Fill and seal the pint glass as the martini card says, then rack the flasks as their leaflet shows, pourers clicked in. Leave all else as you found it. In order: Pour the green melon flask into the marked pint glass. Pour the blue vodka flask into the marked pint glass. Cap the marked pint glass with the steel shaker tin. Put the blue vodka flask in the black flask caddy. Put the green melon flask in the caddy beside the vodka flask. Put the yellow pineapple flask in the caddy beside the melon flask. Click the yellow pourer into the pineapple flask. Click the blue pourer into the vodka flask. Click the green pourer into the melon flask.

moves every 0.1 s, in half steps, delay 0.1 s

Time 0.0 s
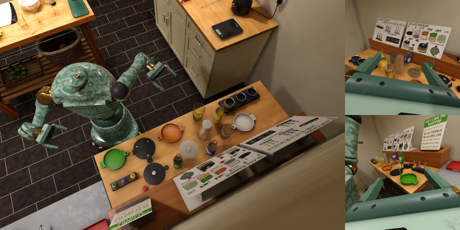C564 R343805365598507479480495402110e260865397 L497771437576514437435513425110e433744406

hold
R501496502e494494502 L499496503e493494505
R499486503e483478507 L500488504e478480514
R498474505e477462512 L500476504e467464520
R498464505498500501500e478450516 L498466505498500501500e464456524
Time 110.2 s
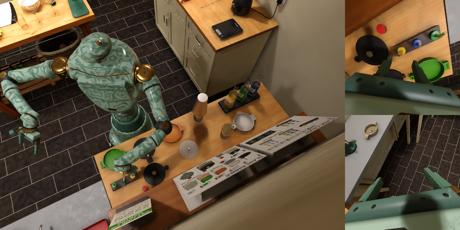C564 R292811351467576444414500551110e266763438 L438833319500600500402500519049e489779370

L504566498
L503566501
L501556502
L498542501
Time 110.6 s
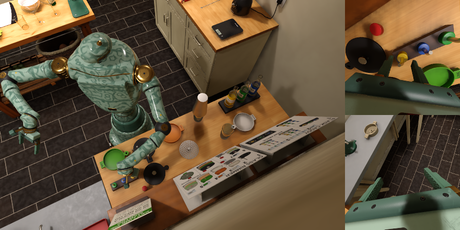C564 R292811350467576444414500551110e266763438 L439847319500600500402500519049e488786372

L500528500
L501514502
hold
hold
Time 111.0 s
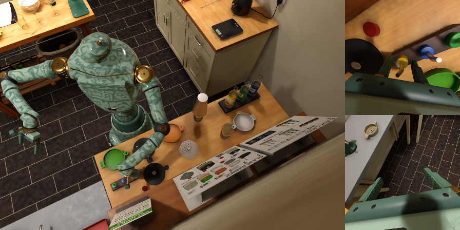C564 R292811350467576444414500551110e266763438 L439852319500600500402500519049e486790373

hold
L500500500500502500460
L500500500500502500460
L501500502500500500465
hold
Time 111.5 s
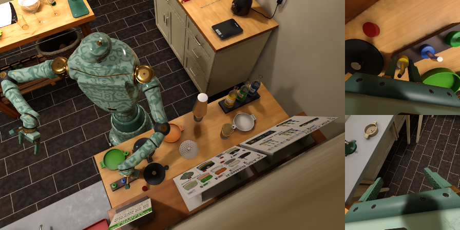C564 R292811351467576444414500551110e266763438 L439852319500600500402500520029e486790373

L501494502
L500484500
L502466499
L500448500
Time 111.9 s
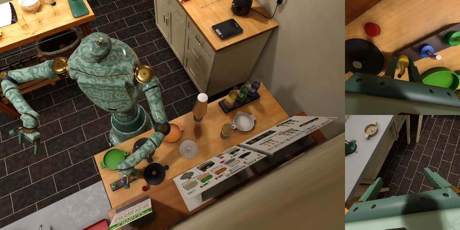C564 R292811350467576444414500551110e266763438 L439850319500600500402500520029e487789373

L500446500
L500460500
L500478500
L501492502
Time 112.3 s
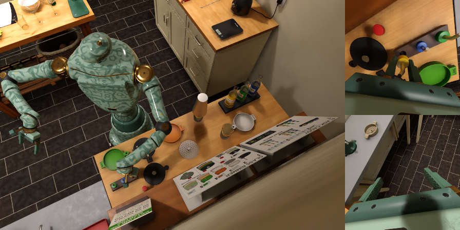C564 R292811351467576444414500551110e266763438 L439840319500600500402500520029e489784372

hold
hold
L500498500
L500490500
L500474500
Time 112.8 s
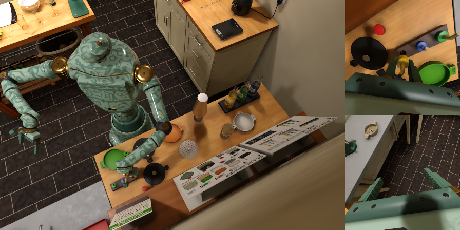C564 R292811351467576444414500551110e266763438 L439839319500600500402500520029e489784372

L510452509500494500500
L530434524500484500500
L550432542500472500500
L568440554502462499500
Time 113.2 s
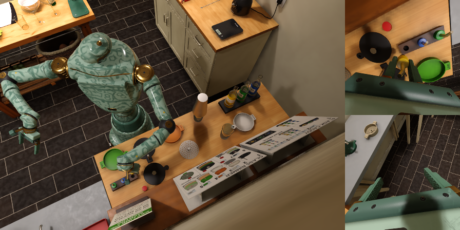C564 R292811350467576444414500551110e266763438 L443828322500600499401500512029e494779372

L578448561503458501500
L581452564503456501500
L579452564502456499500
L580450566502454499500
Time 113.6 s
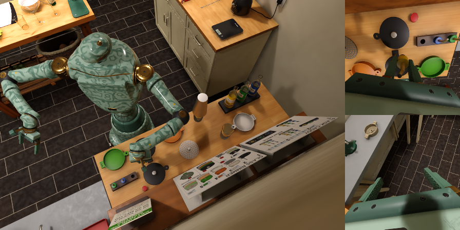C564 R292811350467576444414500551110e266763438 L457818333499600499401499484029e512770382

L579452564504454498500
L581452564504454500500
L579452564503456501500
L579450564502456499500
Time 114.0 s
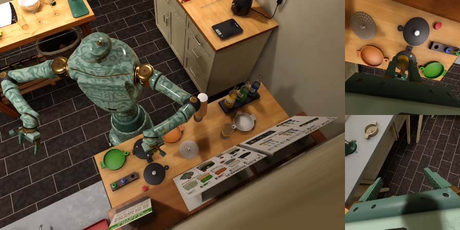C564 R292811350467576444414500551110e266763438 L477806348499600499414499448029e527762397

L579450564502456499500
L578452563502454499500
L580456562502454499500
L581458564502454499500
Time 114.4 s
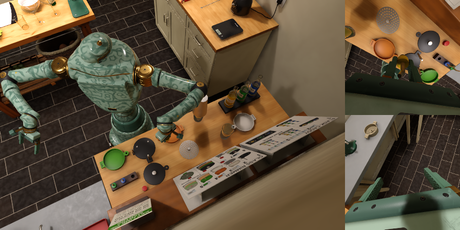C564 R292811351467576444414500551110e266763438 L494796362499600499436499423029e537757416

L584462567502454499500
L584466567502454499500
L585468568502452499500
L584472567502452499500
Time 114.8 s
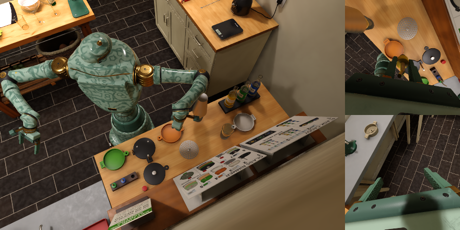C564 R292811351467576444414500551110e266763438 L512788376499600499466499406029e541757436

L585476568502452499500e492476594
L586482570501452497500e484460596
L588484571501450497500e476450593
L585488568502452499500e473458581
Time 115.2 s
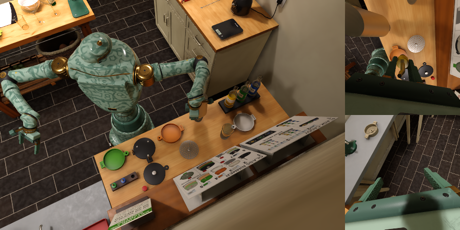C564 R292811351467576444414500551110e266763438 L531783391499600500502500400029e540753457

L587492568502452499500e474476567
L588498570501450497500e476494558
L586500570499450498500
L586504570499452498500
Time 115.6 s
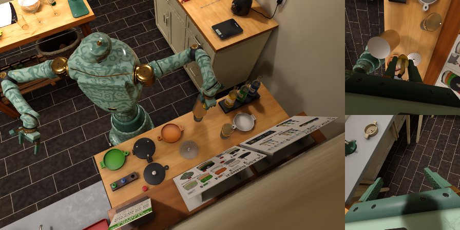C564 R292811351467576444414500551110e266763438 L548782404499600500534500406029e534747472

L587506568501452497500
L588506570502450499500e492504516
L588506570502450499500
L587506568501452497500
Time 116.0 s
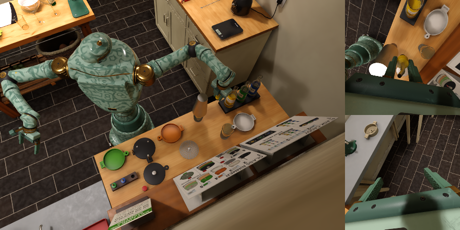C564 R292811351467576444414500551110e266763438 L570783421499600500570501428029e531747479

L587506568501452497500
L585504568501452497500
L582504566501454497500e514508477
L578506561501456497500
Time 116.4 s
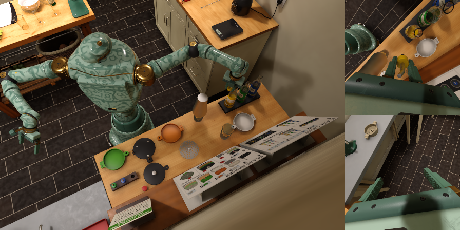C564 R292811351467576444414500551110e266763438 L589784436499600500591501458029e531746478

L563506547501464497500
L541502531503476497500
L521500515502488499500
L508500503
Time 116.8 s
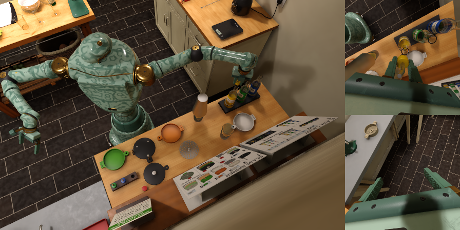C564 R293811351467576444414500551110e266763438 L600785445499600500598500480029e535747471

hold
hold
L500500500
L503504503499500498500
L506512504
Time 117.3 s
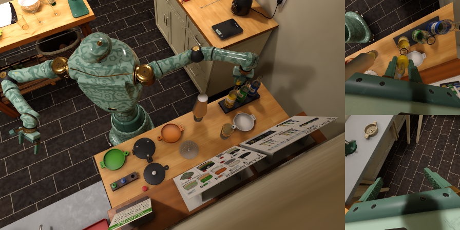C564 R292811351467576444414500551110e266763438 L601786445499600500598501481029e535747470

L504522505
L503530503502502499500
L501530502
L500528500
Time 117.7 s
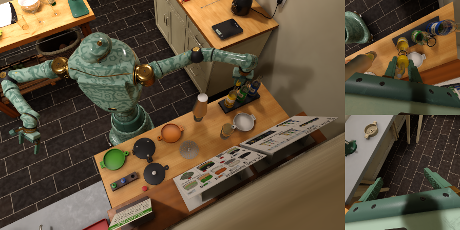C564 R292811351467576444414500551110e266763438 L602790446500600500598500481029e535750470

L500522500
L500516500
L498510501
L500504500
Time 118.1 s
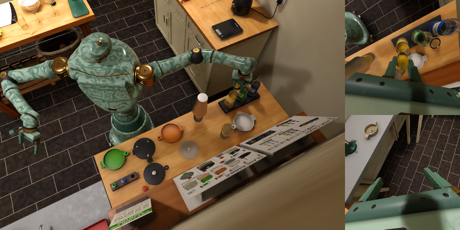C564 R292811351467576444414500551110e266763438 L602795446501600501598500480029e535753471

hold
L500500500
hold
L500502500
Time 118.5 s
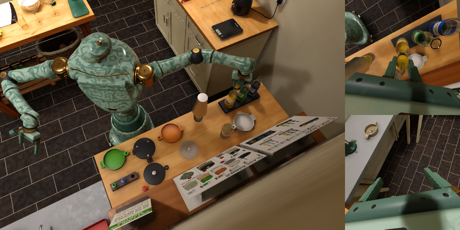C564 R292811351467576444414500551110e266763438 L602796446501600501598500480029e535753472

L500508500
L500514500
L500516500
L500516500
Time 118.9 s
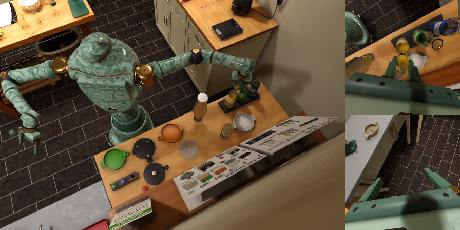C564 R292811351467576444414500551110e266763438 L602798446500600501598500480029e535754472

L500516500
L501516502
hold
L502510499
